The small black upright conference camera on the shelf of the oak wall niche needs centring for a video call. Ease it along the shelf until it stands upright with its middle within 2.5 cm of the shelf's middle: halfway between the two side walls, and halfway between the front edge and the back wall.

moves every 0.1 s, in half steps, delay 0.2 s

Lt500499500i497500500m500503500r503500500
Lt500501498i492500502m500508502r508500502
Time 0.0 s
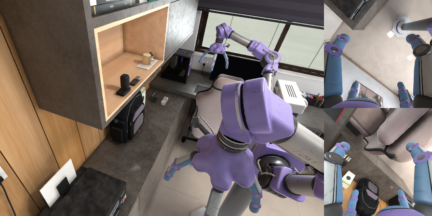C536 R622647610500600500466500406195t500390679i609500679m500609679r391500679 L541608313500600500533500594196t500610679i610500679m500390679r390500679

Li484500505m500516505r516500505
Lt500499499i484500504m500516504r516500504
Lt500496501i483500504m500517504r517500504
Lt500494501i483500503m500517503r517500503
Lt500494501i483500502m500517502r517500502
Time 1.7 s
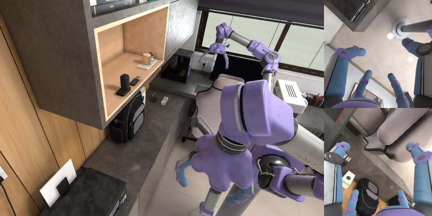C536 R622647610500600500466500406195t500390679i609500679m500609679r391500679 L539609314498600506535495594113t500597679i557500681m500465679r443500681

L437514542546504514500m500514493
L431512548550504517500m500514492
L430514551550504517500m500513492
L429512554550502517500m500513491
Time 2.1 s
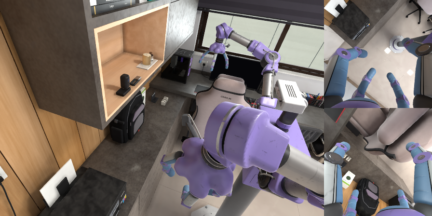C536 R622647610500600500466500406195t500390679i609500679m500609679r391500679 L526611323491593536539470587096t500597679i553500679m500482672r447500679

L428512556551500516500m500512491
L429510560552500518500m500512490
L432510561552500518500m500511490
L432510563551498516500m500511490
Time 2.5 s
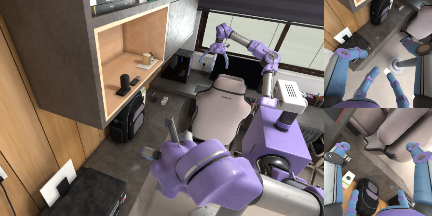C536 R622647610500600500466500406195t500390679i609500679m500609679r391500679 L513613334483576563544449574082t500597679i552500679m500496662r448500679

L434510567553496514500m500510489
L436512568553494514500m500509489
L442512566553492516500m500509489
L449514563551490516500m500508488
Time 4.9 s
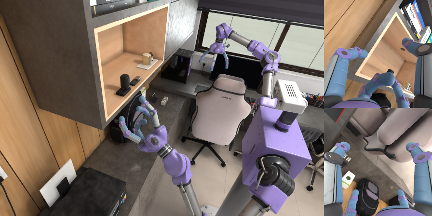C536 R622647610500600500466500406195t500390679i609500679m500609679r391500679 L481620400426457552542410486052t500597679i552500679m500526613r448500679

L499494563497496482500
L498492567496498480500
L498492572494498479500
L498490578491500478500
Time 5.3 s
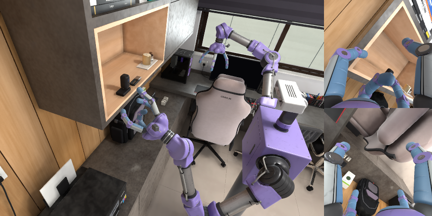C536 R622647610500600500466500406195t500390679i609500679m500609679r391500679 L481619413420467550531406487052t500597679i552500679m500526613r448500679

L498488582491500476500
L498486589488500475500
L501484596487500473500
L503482602485500472500
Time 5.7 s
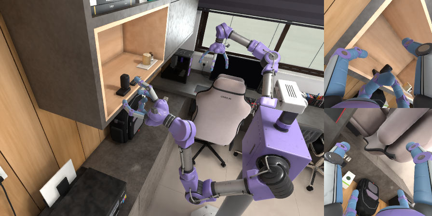C536 R622647610500600500466500406195t500390679i609500679m500609679r391500679 L480617430416484551515401493052t500597679i552500679m500526613r448500679

L505484601485498474500
L507486590487498477500
L507488572490498480500
L504492550492498486500
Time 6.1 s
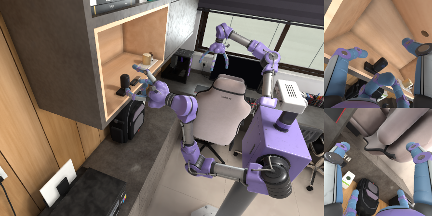C536 R622647610500600500466500406195t500390679i609500679m500609679r391500679 L481614451414506551495400503052t500597679i552500679m500526613r448500679

L502496532495500493500
L501498513499500496500
L498500501
hold
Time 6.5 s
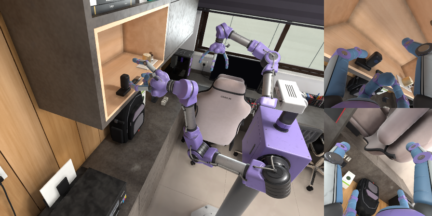C536 R622647610500600500466500406195t500390679i609500679m500609679r391500679 L482613461415515550487401508052t500597679i552500679m500526613r448500679

L500500500
L495504504
L483512511501502502500
L468520521
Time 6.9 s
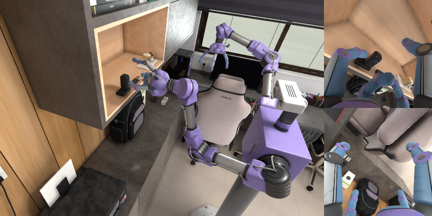C536 R622647610500600500466500406195t500390679i609500679m500609679r391500679 L481613461415516550486401508052t500597679i552500679m500526613r448500679

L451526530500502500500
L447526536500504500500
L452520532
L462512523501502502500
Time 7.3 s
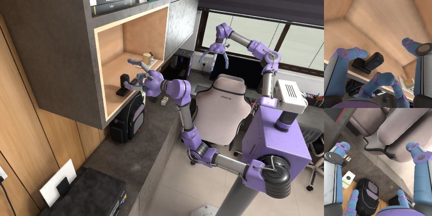C536 R622647610500600500466500406195t500390679i609500679m500609679r391500679 L472618467416516552486401508052t500597679i552500679m500526613r448500679

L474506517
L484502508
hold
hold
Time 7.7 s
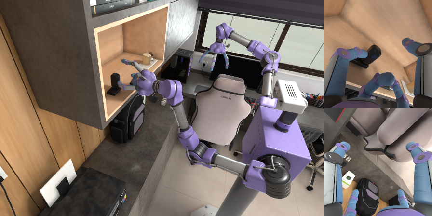C536 R622647610500600500466500406195t500390679i609500679m500609679r391500679 L466620471416515552487401508052t500597679i552500679m500526613r448500679

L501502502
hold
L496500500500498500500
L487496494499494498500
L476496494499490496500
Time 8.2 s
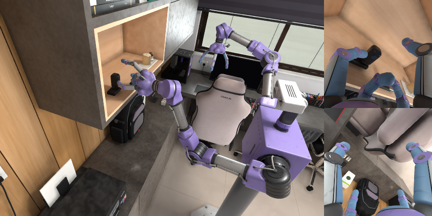C536 R622647610500600500466500406195t500390679i609500679m500609679r391500679 L466620471416515552487401508052t500597679i552500679m500526613r448500679

L464498501498484494500
L460502507496482495500
L463504510496484495500
L473504508499488496500
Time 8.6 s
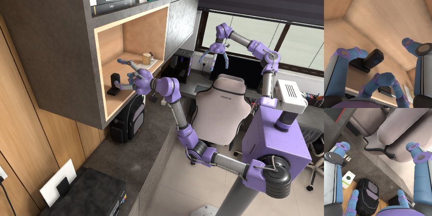C536 R622647610500600500466500406195t500390679i609500679m500609679r391500679 L461619470413518546484402508052t500597679i552500679m500526613r448500679

L481502507
L490502506
hold
hold
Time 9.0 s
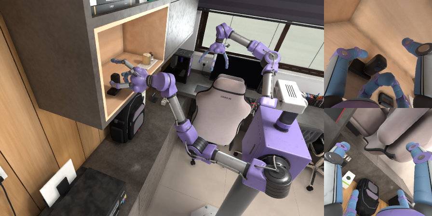C536 R622647610500600500466500406195t500390679i609500679m500609679r391500679 L454620472410521538481402508052t500597679i552500679m500526613r448500679

L500500500
hold
Li493500502r507500502
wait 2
Li493500501r507500501
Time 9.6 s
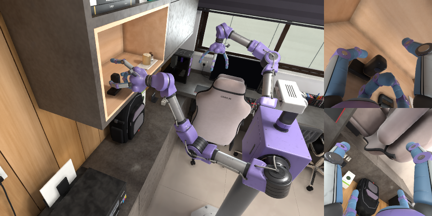C536 R622647610500600500466500406195t500390679i609500679m500609679r391500679 L454620472410521538481402508052t500597679i550500680m500526613r450500680

Li493500501r507500501
Li493500501r507500501
Li493500501r507500501
Li493500501r507500501
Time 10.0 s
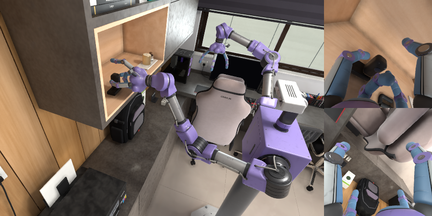C536 R622647610500600500466500406195t500390679i609500679m500609679r391500679 L454620472410521538481402508052t500597679i542500682m500526613r458500682

Li493500501r507500501
Li492500500r508500500
Li490500498r510500498
Li489500497r511500497
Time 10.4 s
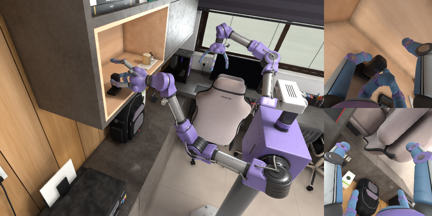C536 R622647610500600500466500406195t500390679i609500679m500609679r391500679 L454620472410521538481402508052t500597679i534500683m500526613r466500683

Li488500496r512500496
L500500504
L497498514500502500500
L492498529500504500500
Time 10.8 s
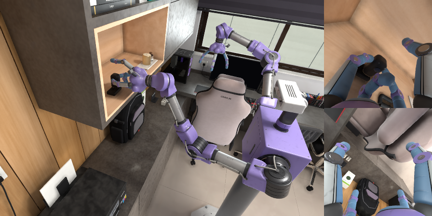C536 R622647610500600500466500406195t500390679i609500679m500609679r391500679 L454620472410521538481402508052t500597679i530500683m500526613r470500683

L487498548500508500500
L486500563500508500500
L486500568500508500500
L488500569501510502500
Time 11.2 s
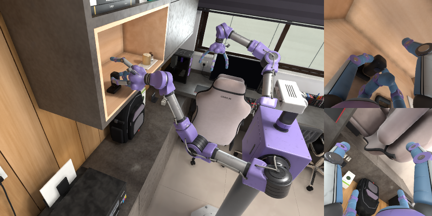C536 R622647610500600500466500406195t500390679i609500679m500609679r391500679 L452620480412521542481402509052t500597679i530500683m500526613r470500683

L490500568501510502500
L492500568500510500500
L493500569500510500500
L495500569500510500500
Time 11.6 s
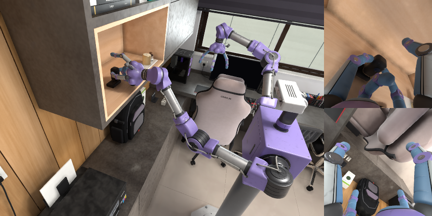C536 R622647610500600500466500406195t500390679i609500679m500609679r391500679 L449620493414521546482402510052t500597679i530500683m500526613r470500683

L497500568501510502500
L496498566501510502500
L497500559502508499500
L499500548502506499500
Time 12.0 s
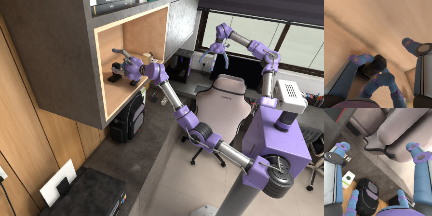C536 R622647610500600500466500406195t500390679i609500679m500609679r391500679 L448620510418521553483402512052t500597679i530500683m500526613r470500683

L500502534
L502502521500504500500
hold
hold
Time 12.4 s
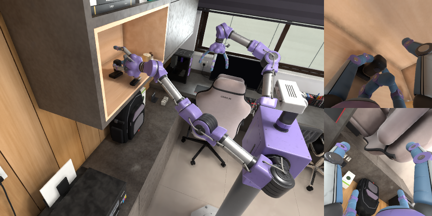C536 R622647610500600500466500406195t500390679i609500679m500609679r391500679 L448621519419521555483402512052t500597679i530500683m500526613r470500683

L498500501
hold
hold
hold
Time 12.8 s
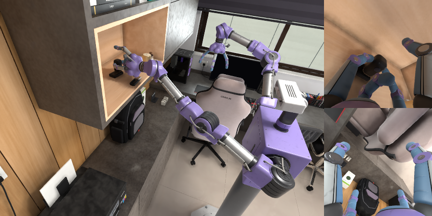C536 R622647610500600500466500406195t500390679i609500679m500609679r391500679 L448621520420521556483402512052t500597679i530500683m500526613r470500683

Li507500500r493500500
Lr492500500
hold
Li507500499r493500499
Li507500499r493500499
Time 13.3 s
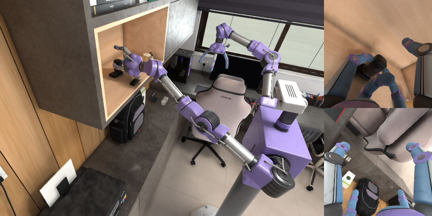C536 R622647610500600500466500406195t500390679i609500679m500609679r391500679 L448621520420521556483402512052t500597679i535500683m500526613r465500683

Li507500499r493500499
Li507500499r493500499
Li507500498r493500498
Li507500498r493500498
